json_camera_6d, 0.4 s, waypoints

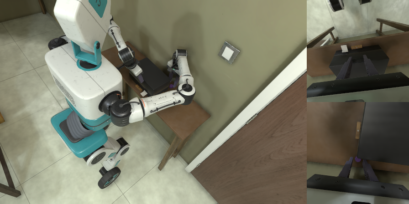R 131 -130 1272, -10 55 83, -64 -67 37, 40. L -91 -151 1163, 18 33 93, -64 -67 37, 44. Base. Camera 980, 14 -57 -81
{"right": {"position": [0.131, -0.130, 1.272], "rotation": [-0.759, 0.496, -0.422, -0.644, -0.672, 0.366], "gripper": 0.040}, "left": {"position": [-0.091, -0.151, 1.163], "rotation": [-0.746, 0.660, -0.088, -0.641, -0.675, 0.366], "gripper": 0.044}, "base": [0.000, 0.000, 0.000]}

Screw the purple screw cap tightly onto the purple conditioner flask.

{"right": {"position": [0.128, -0.115, 1.293], "rotation": [-0.764, 0.490, -0.419, -0.637, -0.676, 0.370], "gripper": 0.040}, "left": {"position": [-0.091, -0.150, 1.164], "rotation": [-0.747, 0.658, -0.092, -0.640, -0.675, 0.367], "gripper": 0.040}, "base": [0.000, 0.000, 0.000]}
